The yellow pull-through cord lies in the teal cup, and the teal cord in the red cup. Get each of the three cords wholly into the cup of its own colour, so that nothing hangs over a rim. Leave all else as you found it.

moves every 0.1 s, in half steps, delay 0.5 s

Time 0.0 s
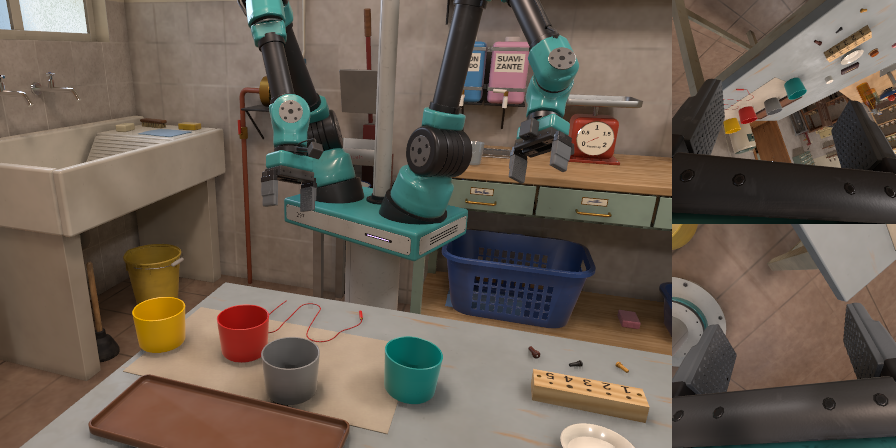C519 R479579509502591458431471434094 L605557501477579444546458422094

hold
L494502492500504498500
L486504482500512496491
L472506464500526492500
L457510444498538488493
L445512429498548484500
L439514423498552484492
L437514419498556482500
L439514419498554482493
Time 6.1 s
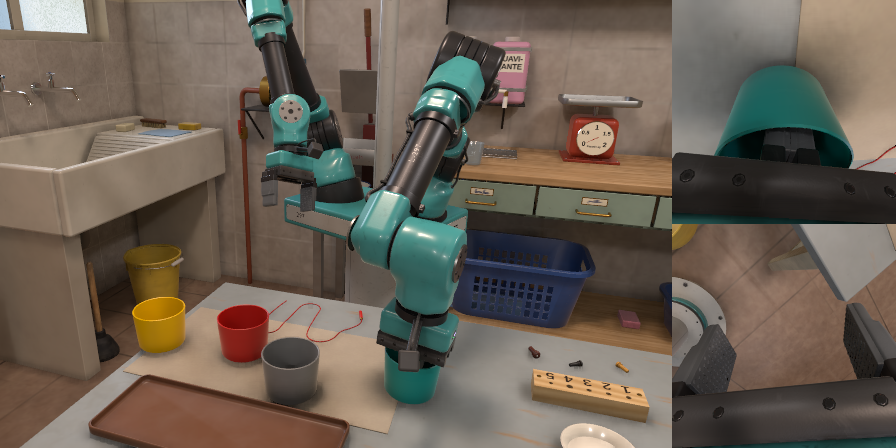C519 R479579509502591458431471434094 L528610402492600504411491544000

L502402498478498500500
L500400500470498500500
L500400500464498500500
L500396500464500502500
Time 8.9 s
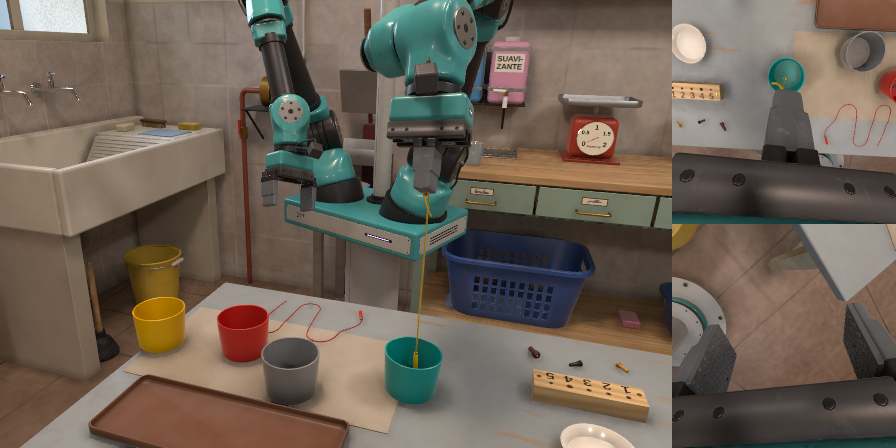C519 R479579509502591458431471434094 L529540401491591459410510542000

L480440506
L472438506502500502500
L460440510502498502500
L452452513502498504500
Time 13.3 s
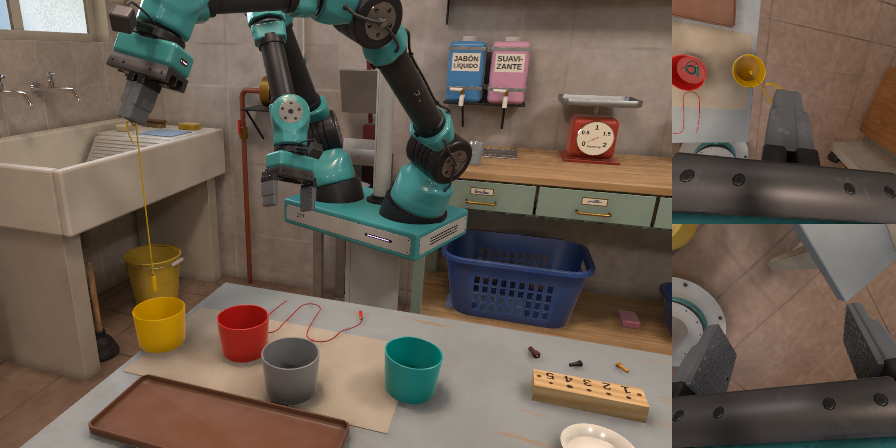C519 R479579509502591458431471434094 L430523429469589467407480532000

hold
hold
hold
hold
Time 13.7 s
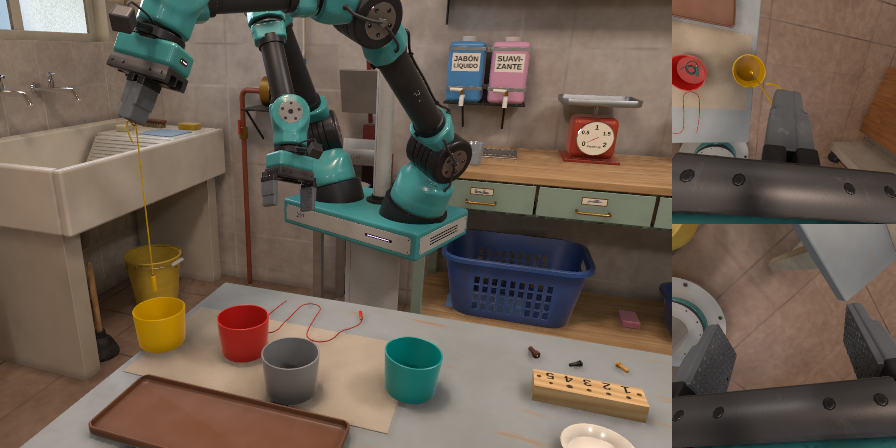C519 R479579509502591458431471434094 L430523429469589467407480532000

hold
hold
hold
hold
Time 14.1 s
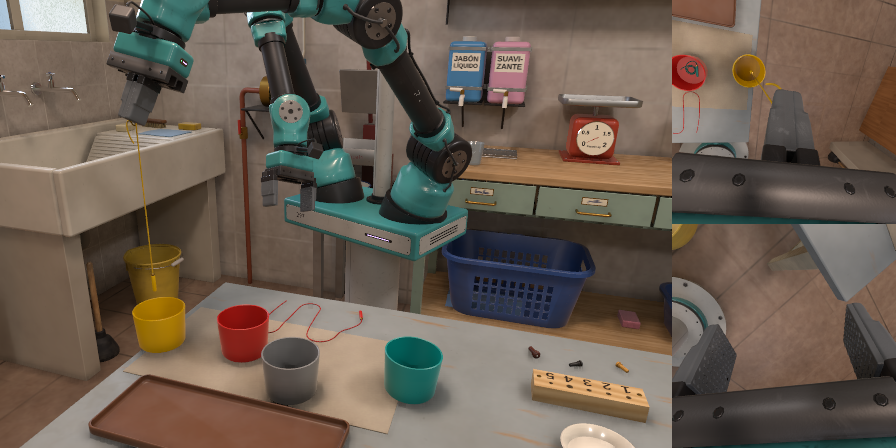C519 R479579509502591458431471434094 L430523429469589467407480532000

hold
hold
hold
hold
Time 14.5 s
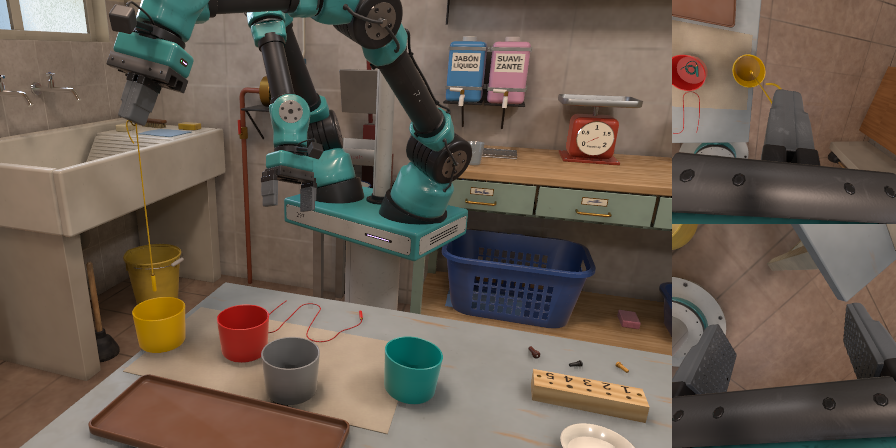C519 R479579509502591458431471434094 L430523429469589467407480532000

hold
hold
hold
hold
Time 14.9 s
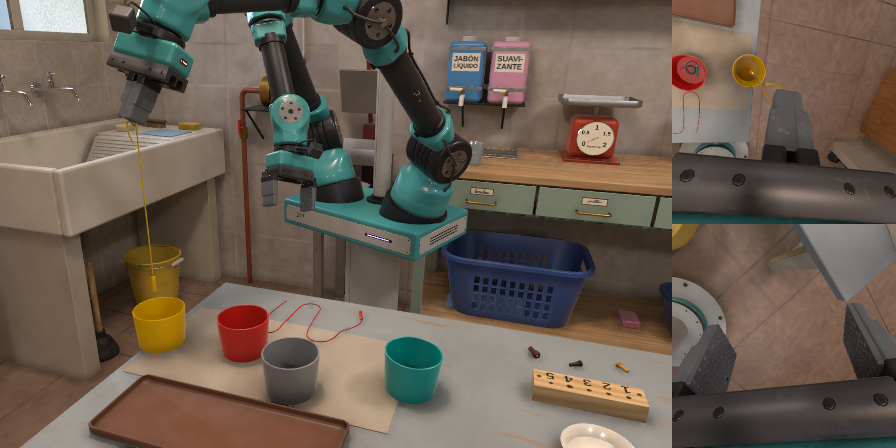C519 R479579509502591458431471434094 L430523429469589467407480532000

hold
hold
hold
hold
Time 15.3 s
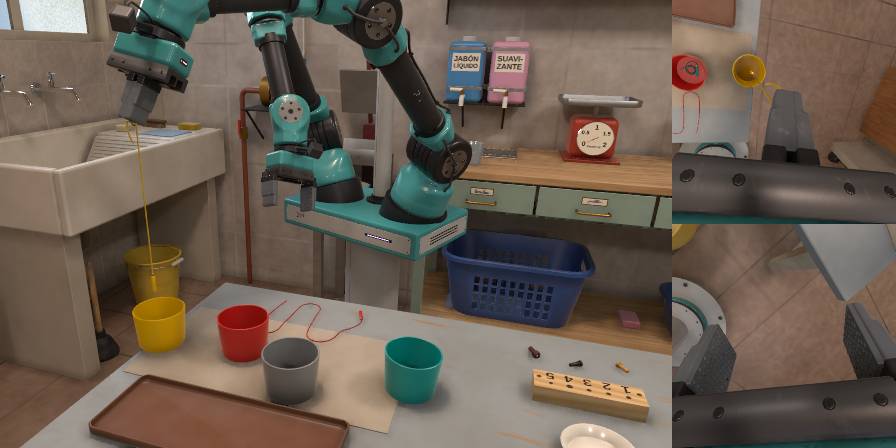C519 R479579509502591458431471434094 L430523429469589467407480532000

hold
hold
hold
hold
